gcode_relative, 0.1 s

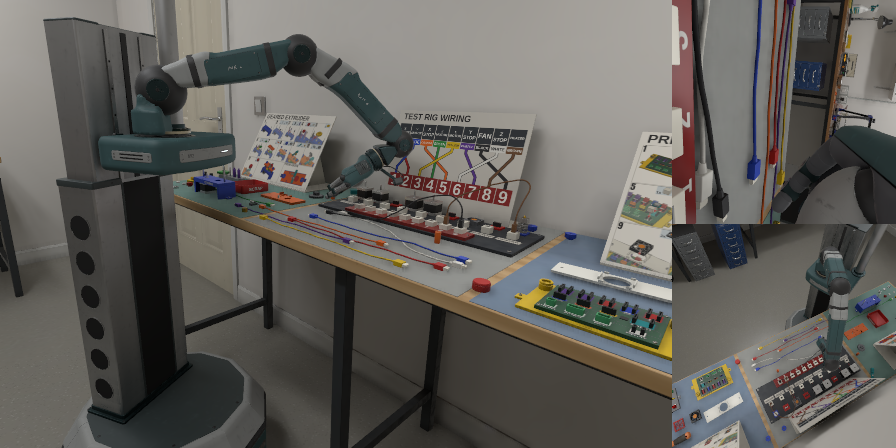R 404 255 59, -75 15 -64, -19 -98 0, 8, tips 15 30 124, 16 63 125, 6 43 74. Base. Camera 798 -819 297, -32 91 -27, 94 34 3

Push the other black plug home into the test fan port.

G91 G1 X0.0 Y0.1 Z-12.2 A0.0 B0.0 C0.0 S9.3
